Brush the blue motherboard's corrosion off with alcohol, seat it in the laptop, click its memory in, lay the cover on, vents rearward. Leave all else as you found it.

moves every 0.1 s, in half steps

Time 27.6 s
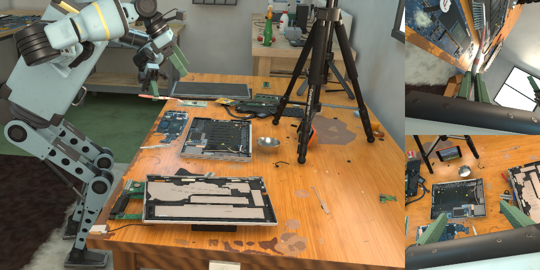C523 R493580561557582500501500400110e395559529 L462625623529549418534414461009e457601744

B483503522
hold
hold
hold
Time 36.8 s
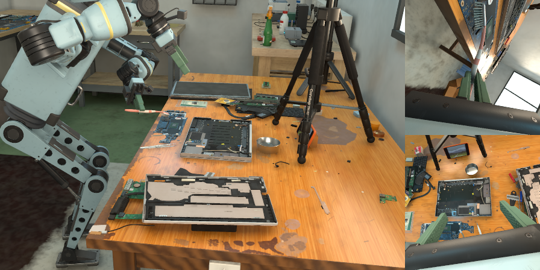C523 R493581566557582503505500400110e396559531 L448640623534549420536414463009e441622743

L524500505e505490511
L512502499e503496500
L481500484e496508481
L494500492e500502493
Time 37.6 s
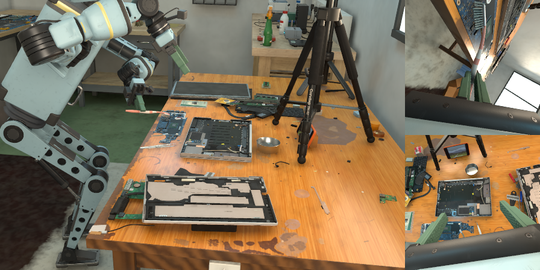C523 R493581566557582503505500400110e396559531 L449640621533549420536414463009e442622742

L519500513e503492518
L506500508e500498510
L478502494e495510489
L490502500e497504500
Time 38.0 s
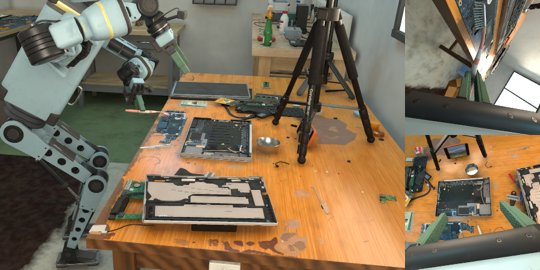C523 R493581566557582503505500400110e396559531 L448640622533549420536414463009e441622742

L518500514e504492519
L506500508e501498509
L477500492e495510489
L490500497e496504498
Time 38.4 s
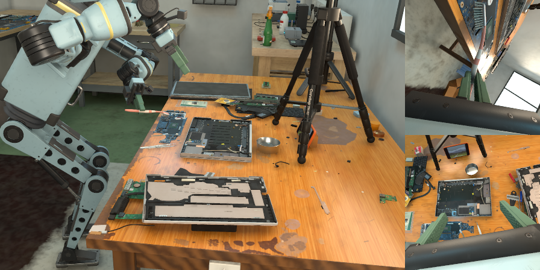C523 R493581566557582503505500400110e396559531 L448640623533549420536415463009e441622743

L521500512e503492515
L508502504e502498503
L481502487e497508482
L494500492e499502491
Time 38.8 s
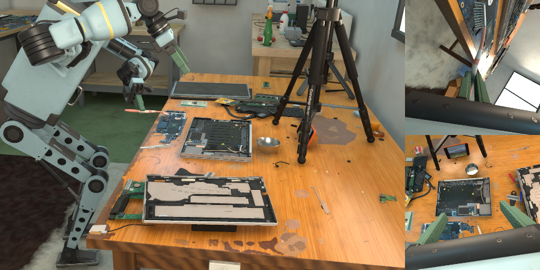C523 R493581566557582503505500400110e396559531 L448640623534549420536414463009e441622743

L524500505e504490512
L509500499e503496500
L481500484
L496500491
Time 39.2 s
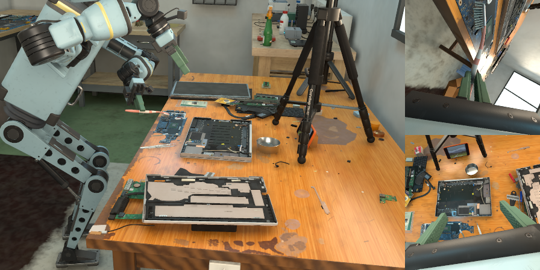C523 R493581566557582503505500400110e396559531 L448640622533549420536415463009e442622742

L528498512
L536484523e513472525
L528464522e518462521
L530448520e520454520
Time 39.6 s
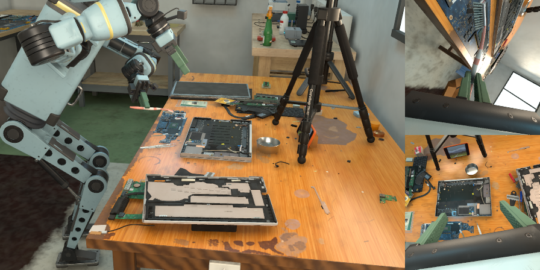C523 R493581566557582503505500400110e396559531 L454636625533549420536415463009e444617746

L534444520e521450522
L531454515e517458517
L520470510e508474511
L509484506e504488505
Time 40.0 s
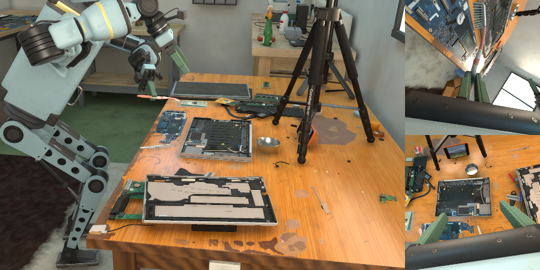C523 R493581566557582503505500400110e396559531 L460627629533549420536415463009e447608749

Le501496502
hold
hold
L505502516502500499500
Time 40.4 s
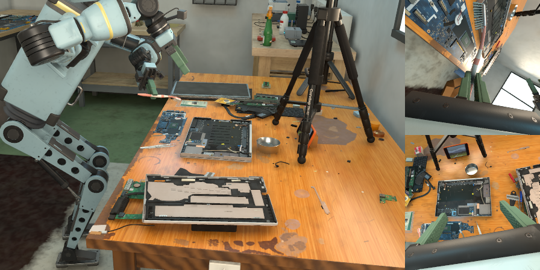C523 R493581566557582503505500400110e396559531 L461626629533549420536415463009e447608750

L512504541505502496500
L522504575509506496500e496458572
L531506604515506497500e490436596
L535506620516508495500e478428605
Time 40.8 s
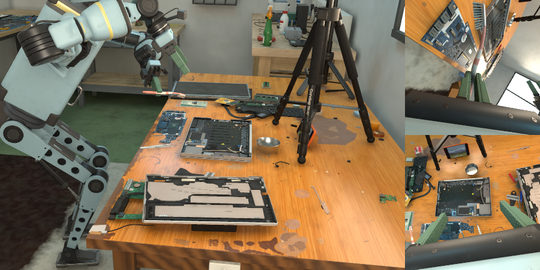C523 R493581566557582503505500400110e396559531 L465627644533554422533416456009e446600764

L536506627518508494500e468424605
L538506631520508493500e458422599
L538508628520510493500e453422586
L540506629521512495500
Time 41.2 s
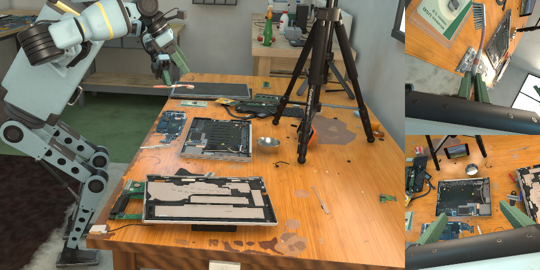C523 R493581566557582503505500400110e396559530 L473629672531562428525422443009e437584785

L540508629521510495500
L540506629521512495500
L541508628524512495500
L541508628524514495500
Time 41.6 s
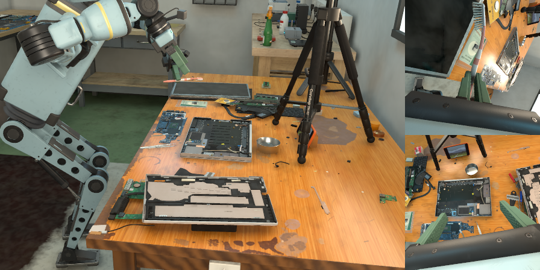C523 R493581566557582503505500400110e396559530 L482630700528572436517431430009e426575798

L541510628524516495500
L540510627524518495500e471498521
L543508627526518496500e481494514
L544510629529520496500e490494507
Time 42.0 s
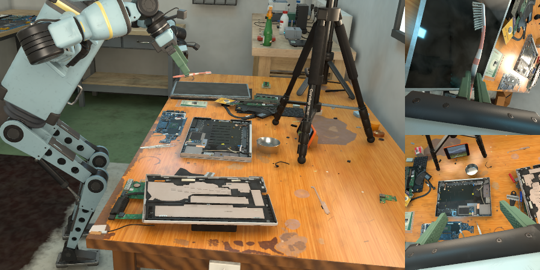C523 R493581566557582503505500400110e396558530 L492632728523581446504444417009e419576804

L544512629531522495500e498494501
L548508628534526495500
L552512626538530497500
L558514624546538502500
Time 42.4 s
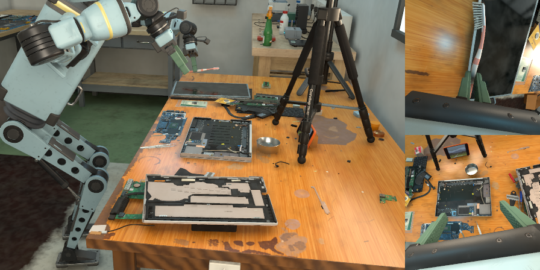C523 R493581566557582503505500400110e396559530 L502634756517591463486465407009e421575802

L559514615552544504500e563484444
L554512584551546505500
L546508553545544507500
L526504523529526506500
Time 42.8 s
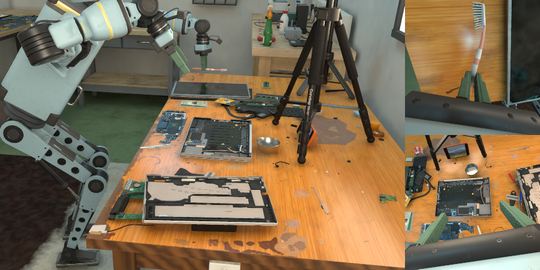C523 R493581566557582503505500400110e396559531 L513637775505600492456495411009e434573790

hold
L503500500
hold
L502502499
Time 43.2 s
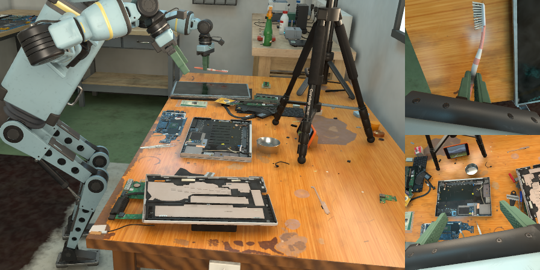C523 R493581566557582503505500400110e396559531 L514637776504600497453499412009e436573787

L502514499502502499500
L503526500
L503542500
L502550499
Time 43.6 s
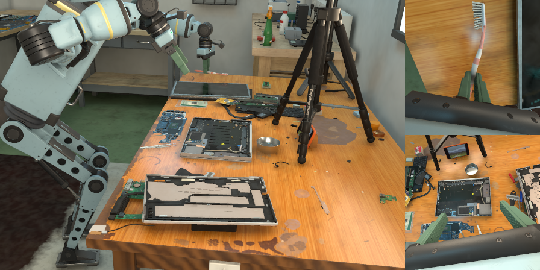C523 R493581566557582503505500400110e396559530 L515642776505600498452500412009e437576787

L500546500
L500534500
L502520499
L500512500
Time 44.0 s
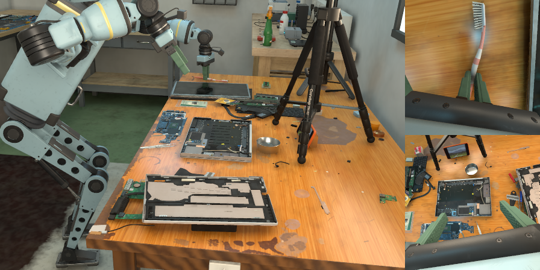C523 R493581566557582503505500400110e396559530 L515650775505600498452500412009e437580786

hold
hold
hold
L500504500
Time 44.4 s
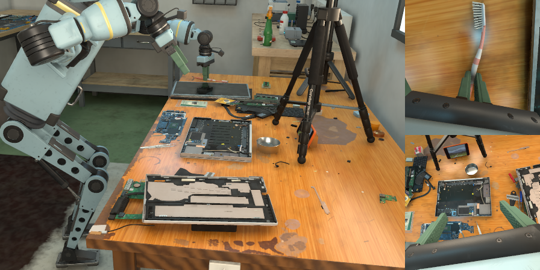C523 R493581566557582503505500400110e396559530 L515651776505600498452500412009e437580786

hold
L500506500
L500506500499500498500
hold
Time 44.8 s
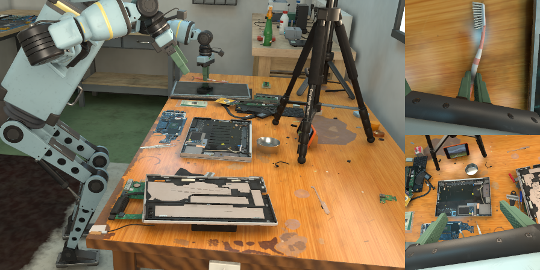C523 R493581566557582503505500400110e396559530 L515651776504600498452500412009e437580786

hold
L500500500500500500500
hold
hold
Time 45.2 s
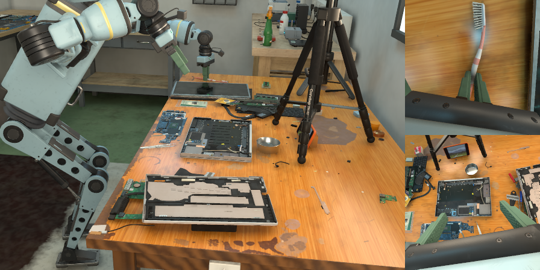C523 R493581566557582503505500400110e396559531 L515651776505600498452500412009e437580786

hold
L500500500500500500515
hold
hold
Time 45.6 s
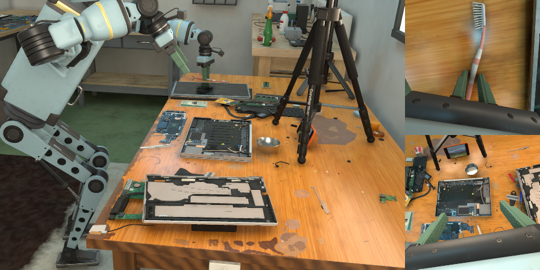C523 R493581566557582503505500400110e396559530 L515651776504600498452500412024e437580786

hold
L500496500
L502486499
L502468499
